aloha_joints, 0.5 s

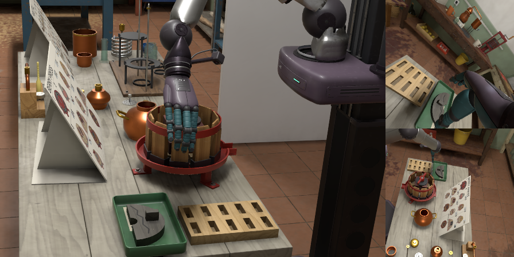R joints 18 53 47 100 4 25 -86, 494 246 210, 9 4 -100, -2 100 4, 96, tips 15 -12 123, 21 102 125, 4 106 126, -13 106 122, -28 102 104. Torso joints 772. Base. Camera 832 1543 799, -25 -89 -39, -97 24 6
[0.322, 0.926, 0.826, 1.753, 0.072, 0.431, -1.495, 1.00, 0.015, -0.012, 0.123, 0.021, 0.102, 0.125, 0.004, 0.106, 0.126, -0.013, 0.106, 0.122, -0.028, 0.102, 0.104, 0.772, 0.000, 0.000, 0.000]

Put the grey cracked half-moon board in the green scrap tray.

[0.336, 0.908, 0.836, 1.770, 0.077, 0.439, -1.492, 1.00, 0.015, -0.012, 0.124, 0.021, 0.105, 0.124, 0.004, 0.106, 0.126, -0.012, 0.106, 0.122, -0.028, 0.103, 0.103, 0.772, 0.000, 0.000, 0.000]
